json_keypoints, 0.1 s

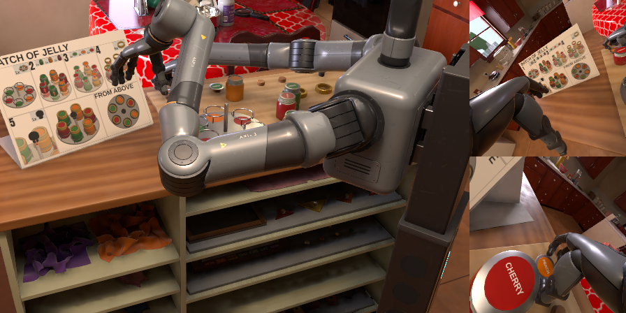R 814 -228 28, 0 -2 -100, 100 10 0, 31, tips 18 14 109, 27 79 110, 6 44 75, -13 40 66. L 578 184 287, 0 0 -100, -100 0 0, 96, tips 17 13 122, 29 -106 123, 6 -107 125, -18 -107 121. Base. Camera -217 1118 870, 42 -73 -54, -85 -52 4
{"right": {"points": [814.1, -226.2, 148.1, 789.2, -230.8, 28.1, 839.6, -225.9, 28.1], "thumb": [17.8, 14.0, 109.3], "index": [26.8, 78.6, 110.4], "middle": [5.6, 43.8, 74.7], "ring": [-13.1, 40.1, 66.3]}, "left": {"points": [577.7, 184.3, 407.3, 519.6, 184.3, 287.3, 635.6, 184.3, 287.3], "thumb": [16.9, 12.6, 122.0], "index": [29.1, -106.0, 123.5], "middle": [5.6, -106.9, 124.6], "ring": [-18.0, -107.0, 121.0]}, "base": [0.0, 0.0, 0.000]}

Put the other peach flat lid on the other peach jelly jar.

{"right": {"points": [814.3, -226.5, 147.3, 791.6, -230.6, 27.3, 837.4, -226.5, 27.3], "thumb": [17.8, 18.0, 107.3], "index": [26.8, 74.6, 108.4], "middle": [5.6, 43.8, 74.9], "ring": [-13.2, 40.2, 66.2]}, "left": {"points": [577.8, 184.5, 407.2, 519.7, 184.4, 287.2, 635.7, 184.4, 287.2]}}
